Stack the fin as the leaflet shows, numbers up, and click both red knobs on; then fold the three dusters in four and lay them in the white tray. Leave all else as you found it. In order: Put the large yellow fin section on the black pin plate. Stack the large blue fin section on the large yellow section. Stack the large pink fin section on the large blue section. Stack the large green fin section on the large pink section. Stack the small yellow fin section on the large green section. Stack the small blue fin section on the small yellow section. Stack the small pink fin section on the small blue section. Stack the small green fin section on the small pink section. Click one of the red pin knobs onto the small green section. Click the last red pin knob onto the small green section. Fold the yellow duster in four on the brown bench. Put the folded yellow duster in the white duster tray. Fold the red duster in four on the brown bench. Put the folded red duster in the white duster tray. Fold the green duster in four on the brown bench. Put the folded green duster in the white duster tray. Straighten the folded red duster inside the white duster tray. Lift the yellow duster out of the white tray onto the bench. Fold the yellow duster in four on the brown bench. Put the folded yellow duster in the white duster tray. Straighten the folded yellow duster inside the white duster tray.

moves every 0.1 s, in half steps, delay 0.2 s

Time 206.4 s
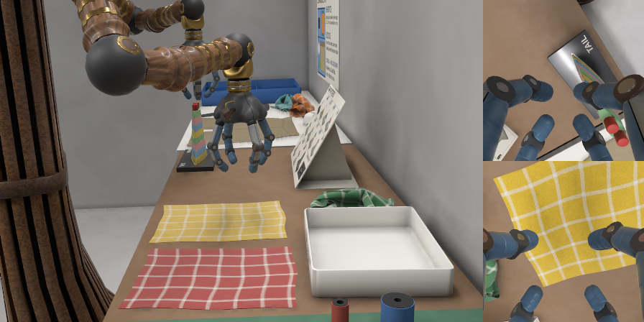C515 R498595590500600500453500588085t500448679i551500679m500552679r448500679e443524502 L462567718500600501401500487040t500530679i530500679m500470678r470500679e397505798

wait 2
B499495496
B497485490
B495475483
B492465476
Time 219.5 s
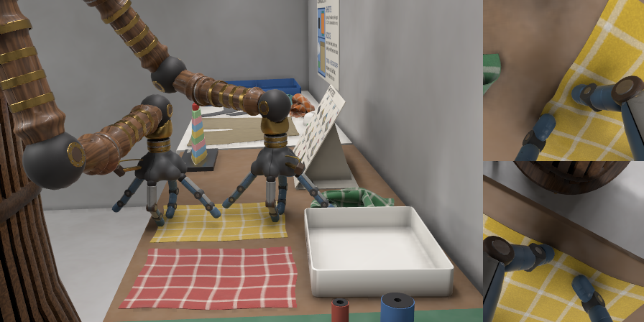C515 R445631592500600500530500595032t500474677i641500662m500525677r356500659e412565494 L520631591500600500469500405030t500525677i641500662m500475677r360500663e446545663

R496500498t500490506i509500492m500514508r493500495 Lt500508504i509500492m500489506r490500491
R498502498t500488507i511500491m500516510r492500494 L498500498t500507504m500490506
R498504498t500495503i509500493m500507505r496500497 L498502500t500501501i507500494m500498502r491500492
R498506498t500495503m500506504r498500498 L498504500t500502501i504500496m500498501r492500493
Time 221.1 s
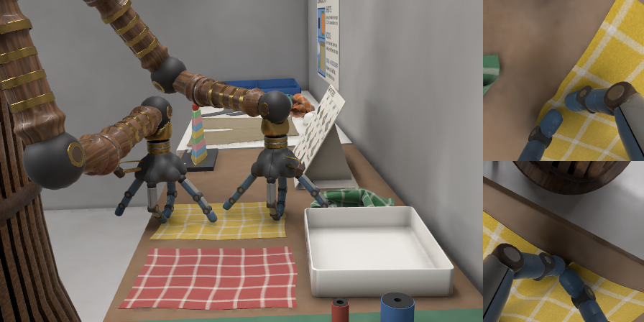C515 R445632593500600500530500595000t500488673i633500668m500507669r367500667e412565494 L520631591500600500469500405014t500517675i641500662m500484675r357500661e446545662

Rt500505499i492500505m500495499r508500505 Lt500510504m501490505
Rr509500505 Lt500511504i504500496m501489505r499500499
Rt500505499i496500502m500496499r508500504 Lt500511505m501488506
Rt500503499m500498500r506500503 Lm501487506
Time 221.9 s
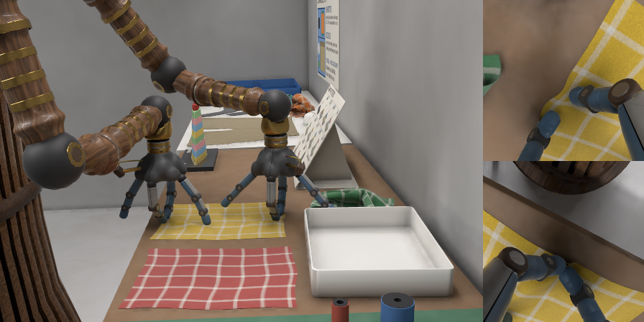C515 R445631592500600500530500595000t500489675i622500675m500506673r382500676e412565494 L520630591500600500469500405025t500524678i643500660m499479678r354500658e446545662

R498480498t500482502i513500490m500522504r484500488 L496486498t500513499m501473499
Rt500481501i508500493m500521502r491500493 Lt500511498m500487497
R500496498t500482500m500520501 Lt500511499m499493497
Rt500483500m500519500 L496500500t500514500m499493499
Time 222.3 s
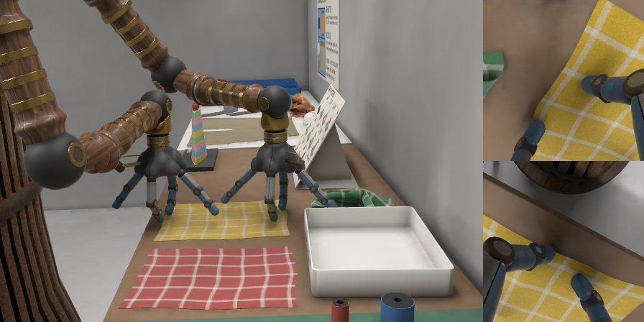C515 R446628592500600500530500595040t500469679i642500661m500529678r357500660e412565494 L520628591500600500469500405073t500543680i643500660m501451681r354500658e446545663

R500500498t500483500i502500499m500519500 Lt500512500m499492500
R500500498t500485500m500516500 L494498500
hold
R500500498 L496498498t500501500
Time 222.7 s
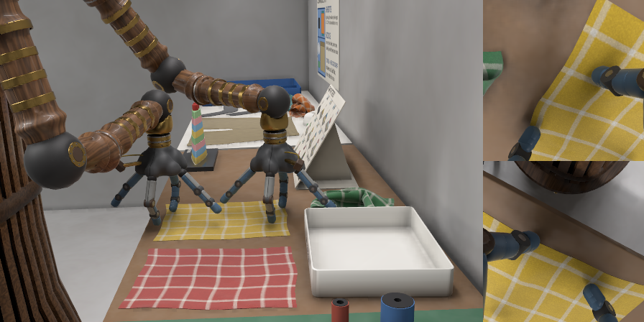C515 R446628592500600500530500595085t500447679i646500657m500552679r354500657e412565494 L520628591500600500469500405096t500558679i643500660m500443679r354500658e445545663

L496498498
R500498498
R500498498 L496500500
R500500498 L494500500
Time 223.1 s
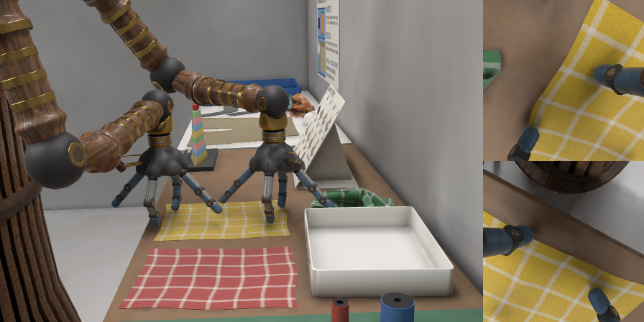C515 R446628592500600500530500595099t500440679i646500657m500559679r354500658e412565494 L519628591500600500469500405099t500559679i643500660m500441679r354500658e445545663

R500500498
R500498498 L496498498
R500498498 L496498498
R502500498 L496498498
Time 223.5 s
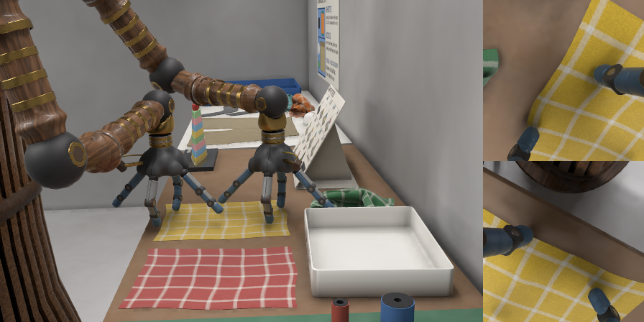C515 R447628592500600500530500595099t500440679i646500657m500559679r354500658e413564494 L518628591500600500469500405099t500559679i643500660m500441679r354500658e444545663

L496498498
hold
hold
hold
hold
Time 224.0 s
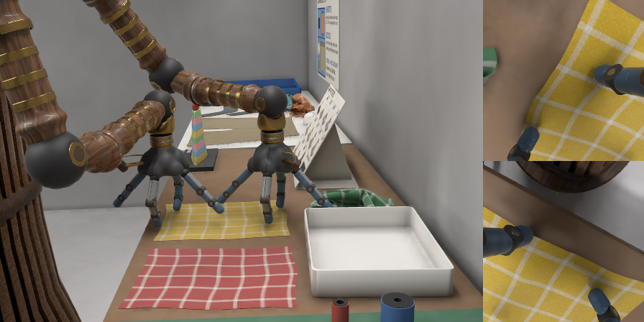C515 R448628592500600500530500595099t500440679i646500657m500559679r354500658e413564495 L518628591500600500469500405099t500559679i643500660m500441679r354500658e444545663

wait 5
L498498500
R502500500 L498498502
R504500500 L496500504
R506500502 L496500506
R506500502 L496500506
R508502503 L495500508
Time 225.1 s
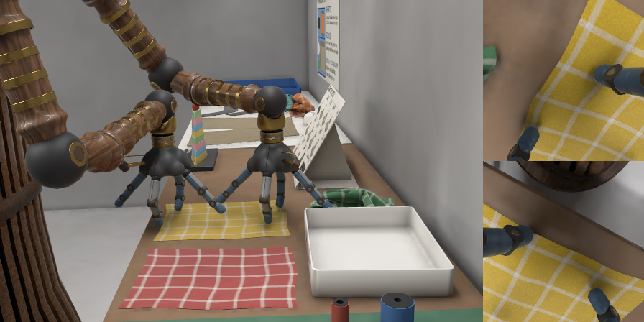C515 R449628593500600500530500595099t500440679i646500657m500559679r354500658e413564495 L518628592500600500469500405099t500559679i643500660m500441679r354500658e443545664

R508502503 L495500508
R506502502 L495500508e502496506
R506502502 L496502506e504496506
R506502500 L496504504
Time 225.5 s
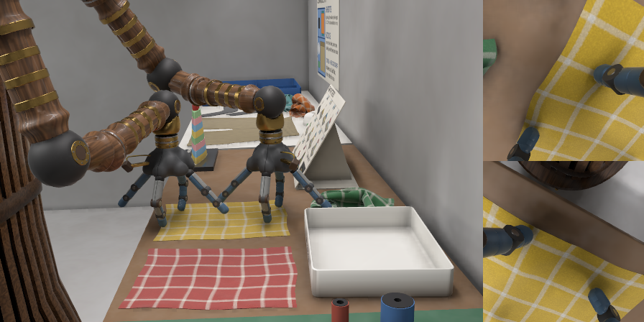C515 R451628594500600500530500595099t500440679i646500657m500559679r354500658e413564497 L517628594500600500469500405099t500559679i643500660m500441679r354500658e442546665

R504504500 L496504500
R500506498 L498504498
R498506498 L498504498
R498504498 L498502500
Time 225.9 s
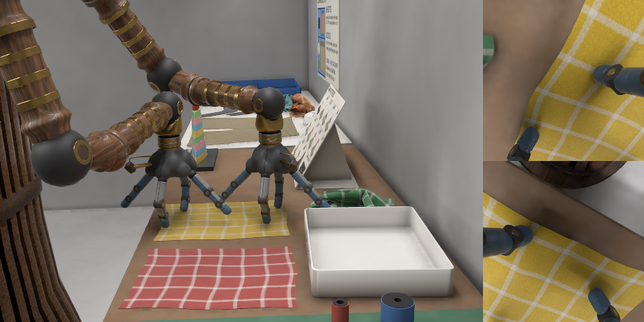C515 R452629594500600500530500595099t500440679i646500657m500559679r354500658e414564497 L517630594500600500469500405099t500559679i643500660m500441679r354500658e442545666

Lm500499500
hold
R498500498500502500500m499501500
L498500498m500498500
hold
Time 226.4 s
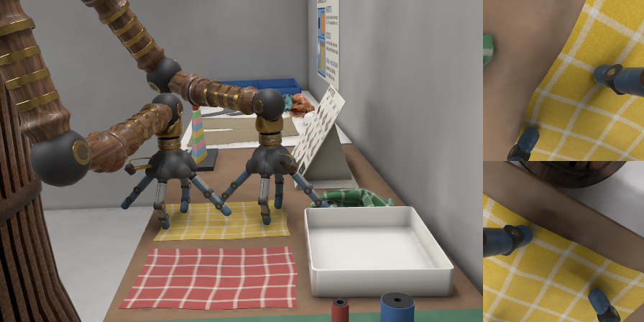C515 R452630594500600500530500595099t500440679i646500657m500559679r354500658e414564497 L517630595500600500469500405098t500559679i643500660m500441679r354500658e442546666

hold
Lm500498500
R498502498 L498502498
hold
Lt500501500
Rt500502500m500497500 Lt500498500i503500498m500502500
Rt500509498i496500503m500487497r503500503 Lt500492498i500500499m500511498r504500503
Rt500516496i493500506m500477494r507500506 Lt500486497i495500504m500520496r507500506
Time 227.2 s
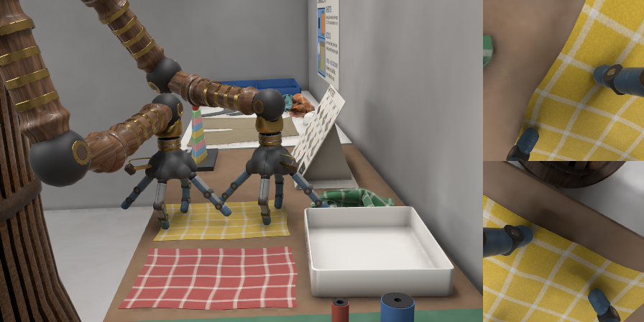C515 R452630594500600500530500595100t500440679i646500657m500559678r354500658e414564497 L517630594500600500469500405099t500559679i643500660m500441678r354500658e442546665

Rt500517496i492500506m500477494r509500508 Lt500485496i492500506m500522495r508500506
Rt500494502i503500497m500509503r497500497 Lt500491499i492500506m500512498r508500506
Rt500490503i506500495m500515505 Lt500497500i496500503m500503500r504500503
Rt500490503r495500496 Lt500505502i503500498m500493503r497500498
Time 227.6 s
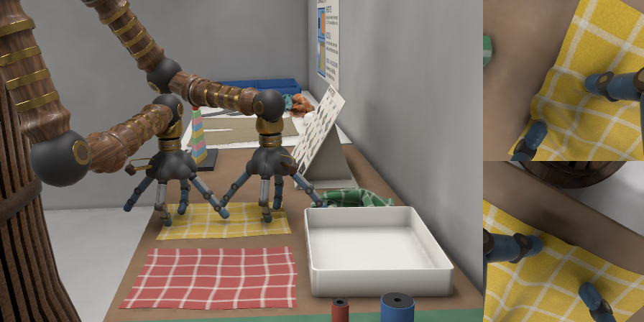C515 R452631594500600500531500595062t500456675i639500663m500538673r360500663e414565498 L517631594500600500469500405065t500544675i638500664m500460674r361500663e442546665

Rr495500496 Lt500510503i509500493m500486504r492500494
Rt500497501m500504501r496500496 Lt500511503i509500493m500485504r491500493
Rt500497501r498500498
Rm500504501r498500498 L498500500t500506501m500492502
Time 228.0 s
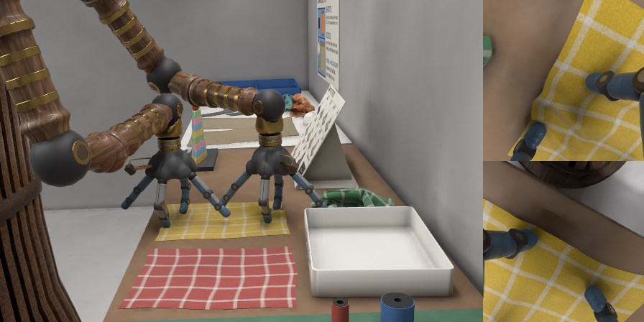C515 R452630594500600500531500595086t500446678i646500657m500553678r356500659e414564498 L517630594500600500469500405076t500549678i642500661m500453677r358500661e442546665

Rt500497501m500504501r496500496 Lm500493501
Rm500505501
Rt500501500m500499500r498500498 Lt500498500m500502500
Rt500507499i496500503m500490498r500499500 Lt500491498i497500502m500512498r503500502
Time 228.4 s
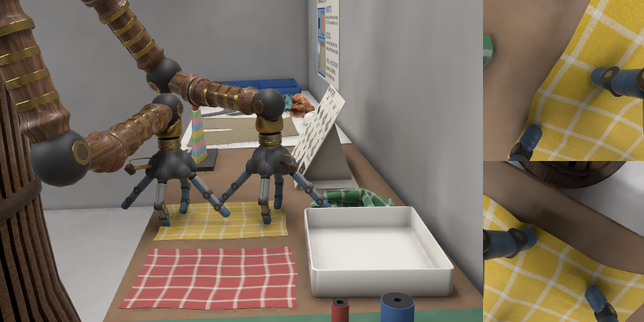C515 R452630594500600500531500595088t500446679i646500657m500553678r357500660e414564498 L517630594500600500469500405090t500556679i646500658m500446678r354500658e442546665

Rt500512497i493500506m500482496r504500503 Lt500484496i494500505m500522494r506500505
Rt500513497i492500506m500482495r507500506 Lt500481494i492500506m500526491r508500506
Rt500508499i492500506m500490498r508500506 Lt500489497i492500506m500515496r508500506
Rt500502500i496500503m500498500r502500502 Lt500497500i495500504m500504500r505500504
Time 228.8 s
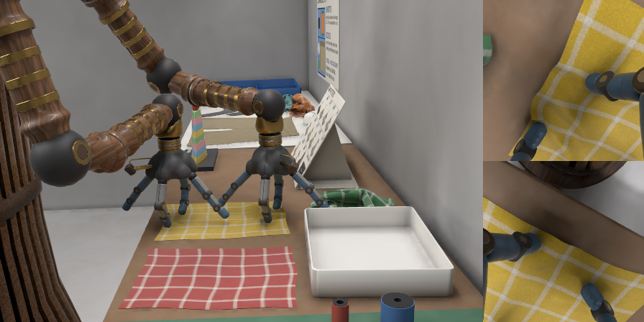C515 R452631594500600500531500595067t500455677i642500661m500541676r361500664e414564498 L517631595500600500469500405063t500544676i642500661m500461675r358500661e442546665

Rt500496502i503500498m500506503r496500497 Lt500506503i502500498m500491504r498500498
Rt500492502i508500494m500512504r492500494 Lt500511504i508500494m500483506r492500494
Rt500492502i509500493m500513503r490500492 Lt500512504i509500492m500482506r491500492
Rt500493502m500509502r492500493
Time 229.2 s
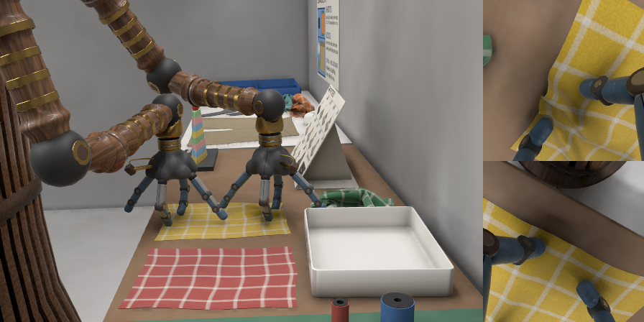C515 R452631594500600500531500595061t500457677i639500664m500538676r364500666e414564498 L517631595500600500469500405055t500540676i638500664m500466674r362500664e442546665

Rt500495501m500507501 Lt500505502m500493502
Rt500496501m500505501r497500497 Lt500503501i502500499m500494501r498500499
Rt500496501m500505501
Rt500501500m500499500 Lt500498500m500502500
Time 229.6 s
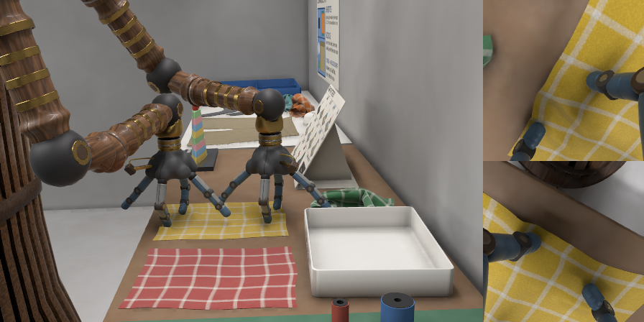C515 R452630594500600500531500595077t500451678i646500657m500548678r355500659e414564498 L517630595500600500469500405076t500549679i645500658m500453678r355500657e442546666

Rt500508498i497500503m500489497r505500504 Lt500494498i497500503m500508498r503500503
Rt500515495i493500506m500480493r507500506 Lt500490497i493500506m500515496r507500506
Rt500516495i491500508m500478493r508500506 Lt500489496i491500508m500516495r509500508
Rt500494503i503500498m500509504r496500497 Lt500494499i491500507m500508498r509500507
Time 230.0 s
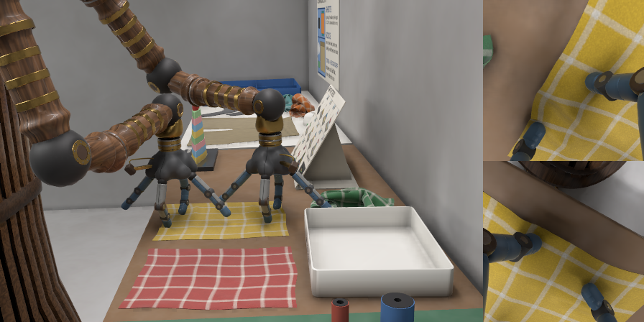C515 R452631594500600500531500595068t500455677i645500659m500543677r356500659e414564498 L517630595500600500469500405070t500545678i645500658m500456677r355500658e442546666

Rt500491504m500514506 Lt500497500i492500506m500504500r508500506
Rt500491504 Lt500500501i492500506m500499502r508500506
Rt500499501m500500501r499500499 Lt500498501i492500505m500502501r508500505
Rt500505499i497500502m500490498r502500502 Lt500499501i493500505m500500501r507500505
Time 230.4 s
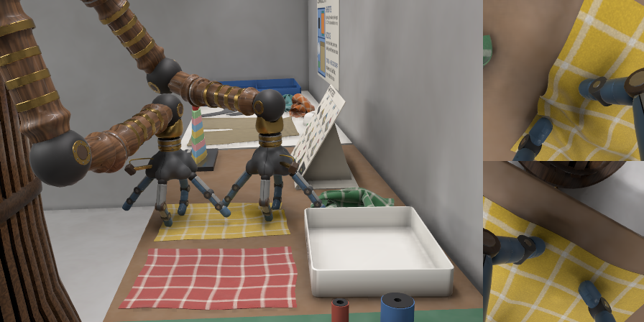C515 R452630594500600500531500595065t500457678i644500659m500542678r354500658e414564498 L517631595500600500469500405051t500537676i635500667m500467675r365500667e442546665

Rt500511496i493500506m500482494r506500505 Li498500501m500499501r502500501
Rt500512496i492500506m500481493r508500506
Rt500511496i492500506m500484494r508500506 Lt500501501i505500496r495500497
Rt500493504i506500495m500513506r494500495 Lt500502501i507500495m500497502r493500495
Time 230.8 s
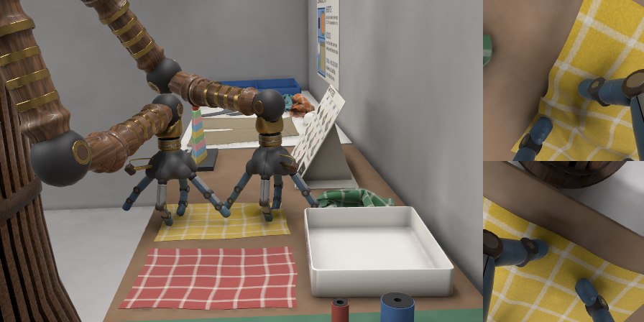C515 R452631594500600500531500595046t500465676i641500661m500530674r358500661e414564498 L517631595500600500469500405050t500536677i628500672m500467676r372500672e442546665

Rm500513507 Lt500502501i521500484m500496502r480500484
Rt500493504i507500494m500514506 Lt500497499i517500487m500504499r484500488
Ri503500497 Lt500491497i510500493m500512496r491500493
Rt500500501 Lt500489496i498500502m500515494r501500501
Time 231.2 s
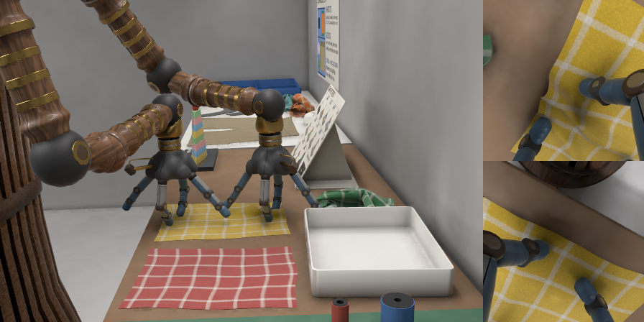C515 R452631594500600500531500595051t500463678i644500659m500534678r355500659e414564498 L517630595500600500469500405053t500538678i635500667m500465677r366500667e442546665

Rm500503501 Lt500493498i493500505m500510497r508500506
Rt500499501i501500500m500504501 Lt500499500i492500506m500501500r508500506
Rt500499501 Lt500502502i492500506m500496503r507500505
Rm500504502 Lt500503502i494500504m500494503r505500503
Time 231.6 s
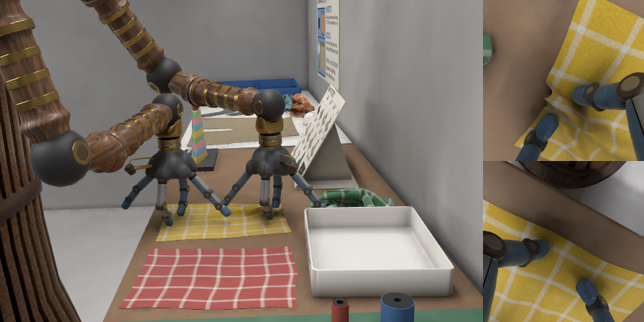C515 R452630594500600500531500595053t500463678i646500657m500536678r354500658e414564498 L517631595500600500469500405030t500528675i635500666m500478673r365500666e442546665

Lt500503502i500500499m500495503r502500501
Rt500498501 Li505500496r499500499
Lt500507502i512500491m500490503r486500490
Lt500508502i515500489r486500489
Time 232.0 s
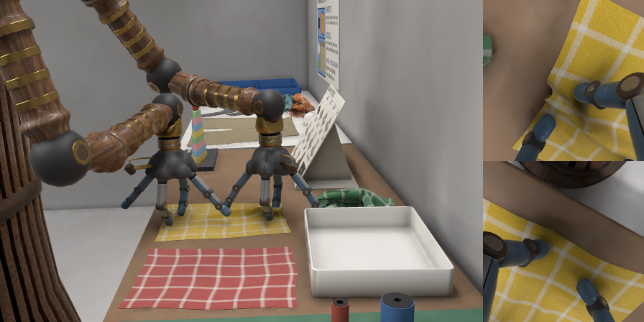C515 R452630594500600500531500595054t500463679i646500657m500537679r354500658e414564498 L517631595500600500469500405038t500531677i629500670m500473676r370500670e442546665

Lt500508502m500491502r489500491
Lt500506502m500493502r495500496
Lm500494501
Li501500499m500495501r495500496
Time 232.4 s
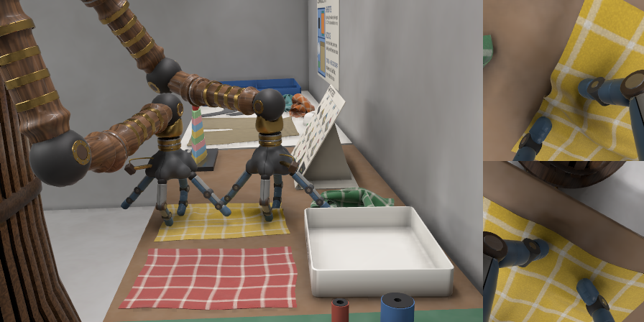C515 R452630594500600500531500595054t500463679i646500657m500537679r354500658e414564498 L517630595500600500469500405053t500537678i645500659m500465678r359500662e442546666

Lm500496501
Rt500498500
hold
Lt500502501r498500498
R498504498t500498501 L498504498
Rm500504502
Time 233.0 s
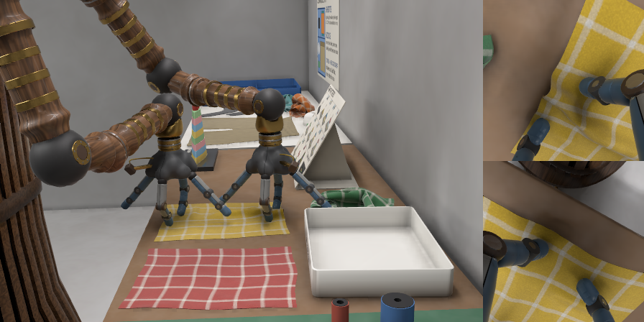C515 R452630594500600500531500595054t500463679i646500657m500537679r354500658e414564498 L517630595500600500469500405057t500538679i646500658m500462679r356500659e442546666

R498506498 Lm500498502
Lt500501501
Rt500499500m500502501
Rt500503499m500496499 L498506498m500499501
Rt500508497i496500503m500488496r503500503
Rt500513495i492500507m500481492r507500506 Lm501499501
Rt500512495i492500506m500483492r509500508 L498504500
Rt500495503i498500501m500509504r504500503
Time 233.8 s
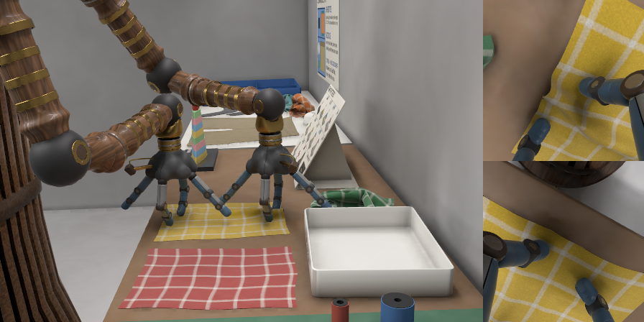C515 R452631594500600500531500595047t500466678i645500658m500532677r354500658e414564498 L517630595500600500469500405056t500538679i646500658m500462679r356500660e442546665

R498500498i506500495m500515507r494500495 L496504498t500500499
Rr495500496 L498498498
Rt500492503m500508503
R498502498t500493503m500507503r495500496 Lt500499500
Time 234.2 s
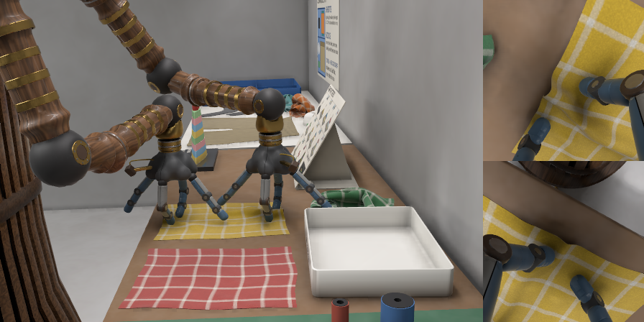C515 R452631594500600500531500595036t500472676i641500662m500527676r362500665e414564498 L517630595500600500469500405056t500538679i646500658m500463679r356500660e442546666

Rt500493503m500508503
Rt500493503m500508503 Lm500500499
Rt500493503m500508503r497500497
Rt500493503m500508503
Rt500493503r497500497
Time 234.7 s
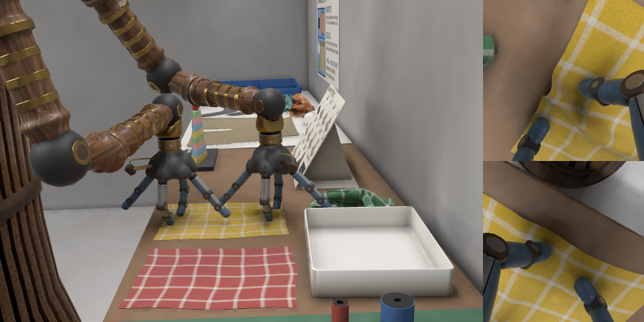C515 R452631594500600500531500595046t500467678i646500658m500532678r356500660e414564498 L517630595500600500469500405056t500537679i646500658m500462679r356500660e442546665

Rt500492503m500508504r496500496 Lm500501500
Rm500509504r496500496
L498500500
L498502500
Rt500492503m500510504r497500497 L498504498
L498504498
Rm500511504r497500497
Rr495500496
Lm499499501
Rm500512504r497500497 L498506498
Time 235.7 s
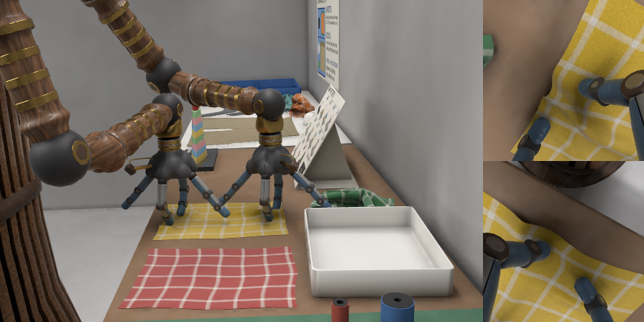C515 R452630594500600500531500595047t500466679i646500658m500533678r357500661e414564498 L517630595500600500469500405054t500537679i646500658m500463678r356500660e442546665

hold
Rm500513504 L498504498
Rt500492503
Rt500491502
Rm500513504 Lm500498501
Rm500514504 Lt500501501
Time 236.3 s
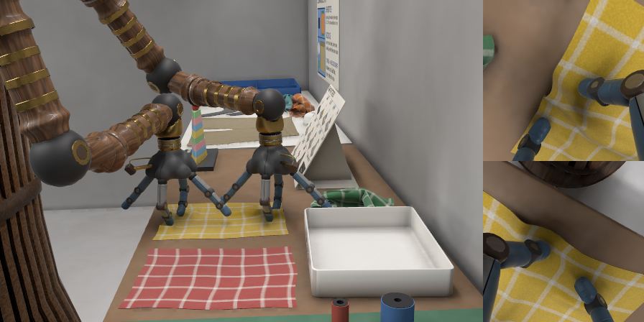C515 R452630594500600500531500595048t500466679i646500658m500533679r354500657e414564498 L517630595500600500469500405054t500537679i646500658m500463678r356500660e442546665

hold
hold
Rt500493503m499515504
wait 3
Rm500513504
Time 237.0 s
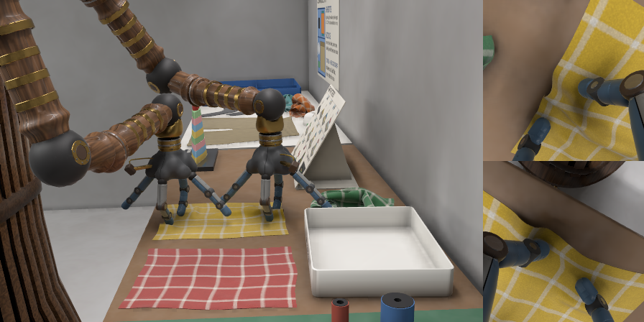C515 R452630594500600500531500595051t500465679i646500658m500535679r354500657e414564497 L517630595500600500469500405054t500537679i646500658m500463679r356500660e442546665

Lm500498502
Rt500494502
Lt500502501m500497502
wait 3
Rt500495503m500512505 L496504498
hold
Rt500495502 Lm500496501
hold
Lt500502500
L498504500
Rt500496501
hold
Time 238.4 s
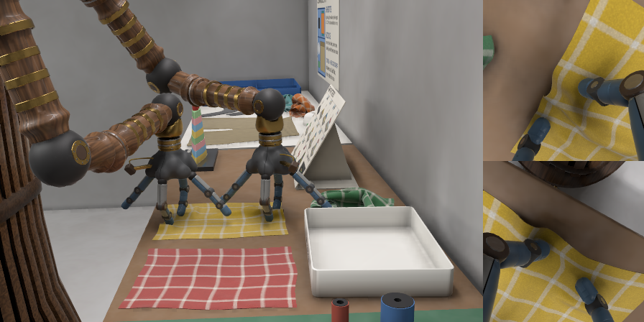C515 R452630594500600500531500595050t500465679i646500658m500535679r354500657e414564497 L517630595500600500469500405055t500538679i646500658m500463679r356500660e442546665

Rm500512504
L498504498
hold
Rt500497501 Lt500501501
L498506500
hold
L498504500
Rm500512503
hold
Rt500497501 Lt500501500
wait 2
Lt500500501
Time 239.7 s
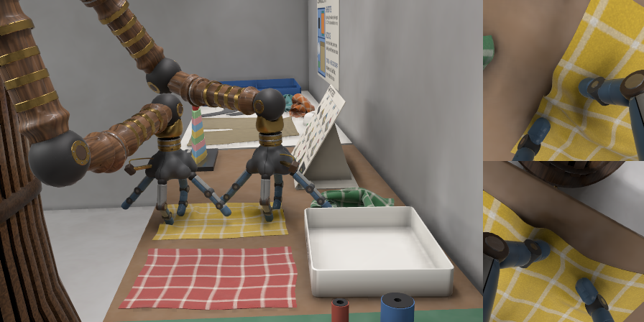C515 R452630594500600500531500595050t500465679i646500658m500535679r354500657e414564497 L517630595500600500469500405055t500538679i646500658m500463679r356500660e442546665

hold
L498506500
Rm500511504 L498506500
hold
L498504500m499497502
Lt500501500
hold
Rt500497502
hold
hold
Rt500497501m500510504
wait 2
Lm500496501
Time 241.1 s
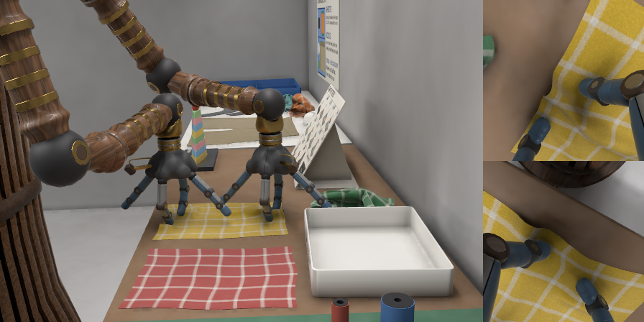C515 R452630594500600500531500595050t500466679i646500658m500535679r354500657e414564497 L517630595500600500469500405055t500538679i646500658m500463679r356500660e442546665

hold
hold
L498506500
hold
Rm501510504 L498504500
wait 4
Rt500496501m500510504
hold
hold
Rt500497501
L498506500
hold
hold
L498500500
L498502500
L498504500
Lm500497502
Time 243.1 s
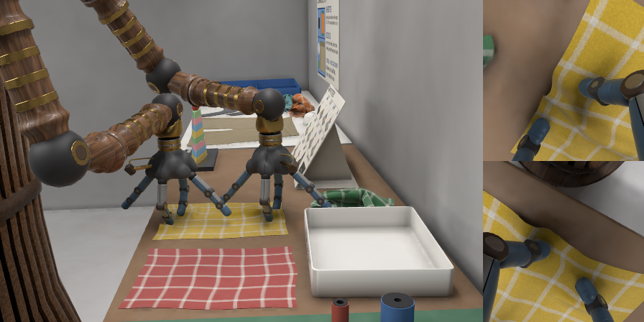C515 R452630594500600501531499595050t500465679i646500658m500535679r354500657e414565497 L517630595500600500469500405056t500538679i646500658m500462679r356500660e442546665

Lt500499500
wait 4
Rt500498501
L498502498m500497501
Rm501511503
Lm500498501
Lt500501499
hold
Rt500497501 Lt500501500
hold
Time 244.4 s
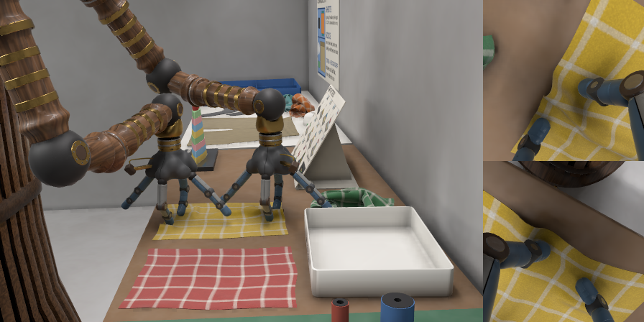C515 R452630594500600500531500595050t500466679i646500658m500535679r354500657e414565497 L517630595500600500469500405055t500537678i646500658m500462679r356500660e442546665

hold
hold
L496504500
Rm500510504
L498504498m500498501
L498504498
Lt500499500
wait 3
Lt500500501
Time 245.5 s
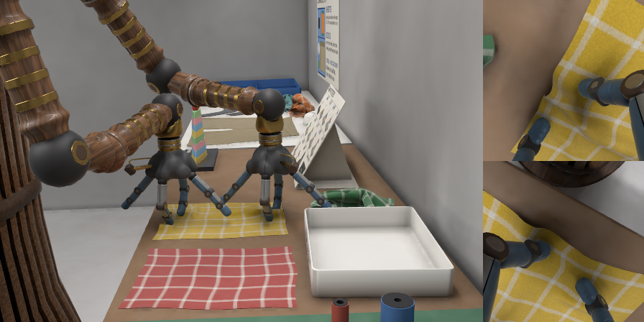C515 R452630594500600500531500595050t500466679i646500658m500535679r354500657e414564497 L517630595500600500469500405054t500536679i646500658m500462679r356500660e442546665

hold
Rt500496501
Lt500501500
Lm500499501
Rt500497502m501510504
hold
Lt500501500
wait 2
L498498498500500500500
Lt500501501
Rt500496501
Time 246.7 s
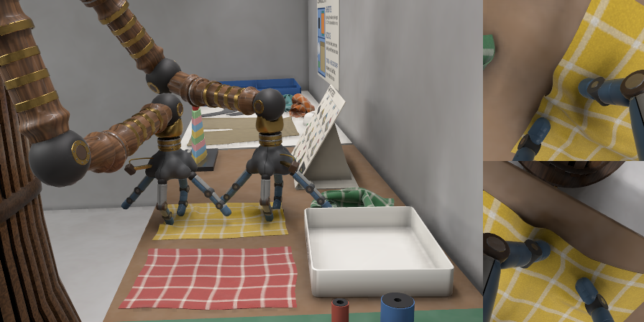C515 R452630594500600500531500595050t500466679i646500658m500535679r354500657e414564497 L517630595500600501470501405055t500537679i646500658m500463679r356500660e442546665

L498500500
L498498498t500499500
L498498498
Lm501499500
Rm500510504
Lt500502499m500498499
L498502500t500504499m500496499
L496504500t500503500
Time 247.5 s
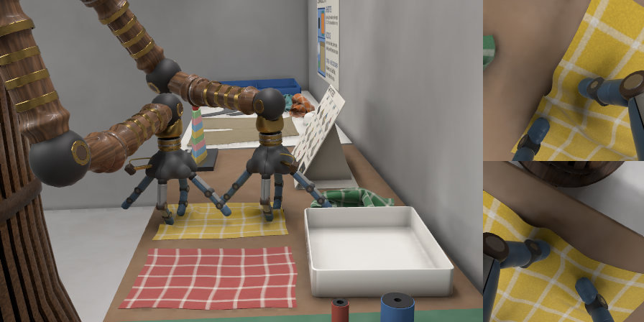C515 R452630594500600500531500595050t500465679i646500658m500535679r354500657e414565497 L517630595500600500470500405056t500537679i646500658m500462679r356500660e442546665

Rt500497501 L496502498m500498500
L498502498t500502501
hold
Lt500503501m499499501
Rm500510503 L498502498500500500500m499498501
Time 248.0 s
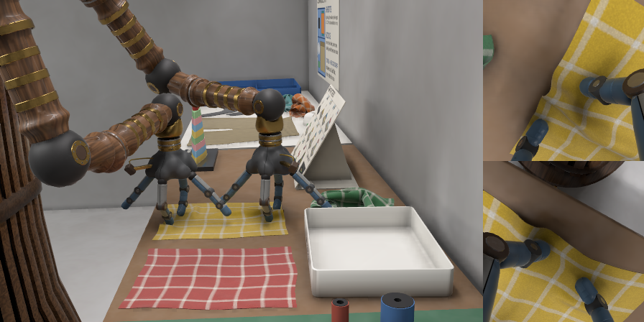C515 R452630594500600501531499595050t500465679i646500658m500535679r354500657e414564497 L517630595500600500469500405060t500539678i646500658m500460678r356500660e441546665

Lt500503501
Lt500503501
hold
Lt500503501m500498502
hold
Lt500498501m500501501r498500498
Lt500495500m500505500
Lt500494500
Rm501510504 Lt500494500m500505500
Lt500495500m500505500
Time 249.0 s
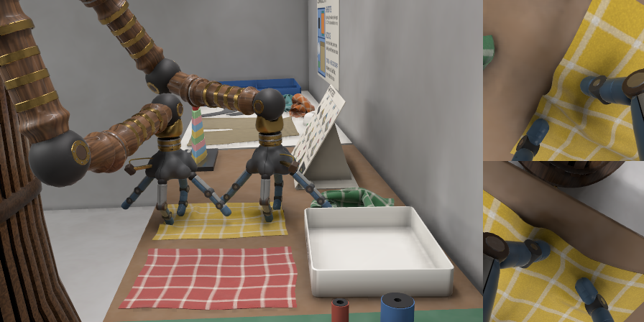C515 R452630594500600500531500595050t500465679i646500658m500535679r354500657e414564497 L517630595500600500469500405058t500539679i646500658m500461679r357500660e441546665

Lt500495500m500504500
Lt500495500m500505500
Lt500495500m500504500
Lt500495500m500504500
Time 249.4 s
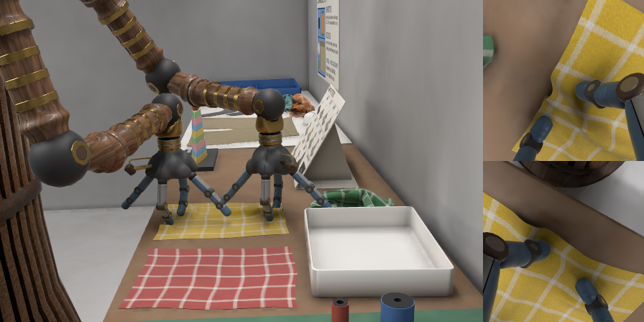C515 R452630594500600500531499595050t500465679i646500658m500535679r354500657e414564497 L517630595500600500469500405045t500532679i646500658m500467678r357500660e441546665

Lt500495500m500504500
Lt500496500m500504500
Lt500496500m500504500
Lt500496500m500504500
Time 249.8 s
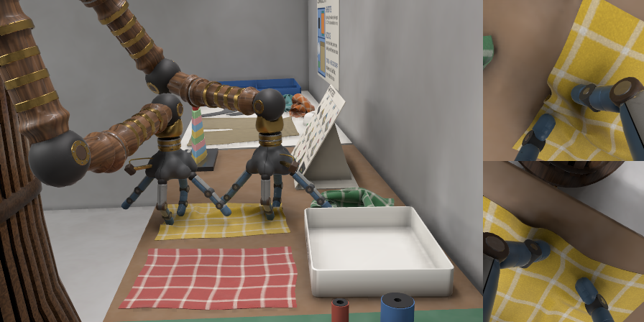C515 R452630594500600500531499595050t500465679i646500658m500535679r354500657e414565497 L517630594500600500469500405033t500525679i646500658m500472678r357500660e441546665

Lt500496501m500503501
Lt500496501m500503501
Lt500496500m500504500
Lt500495500m500505500
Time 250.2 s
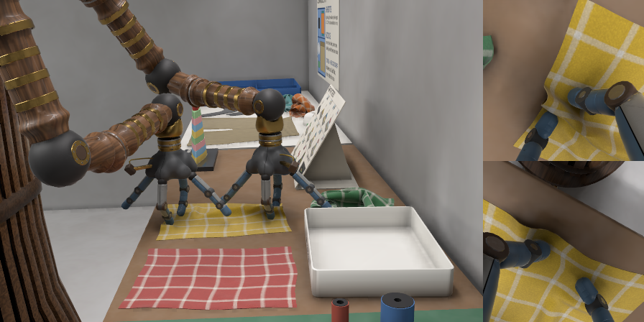C515 R452630594500600500531499595050t500465679i646500658m500535679r354500657e414564497 L517630594500600500469500405023t500520679i646500658m500477678r357500660e441546665

Rm500510503 Lt500495500m500505500
Lt500495500
Lt500495500m500504500
Lt500495500m500504500
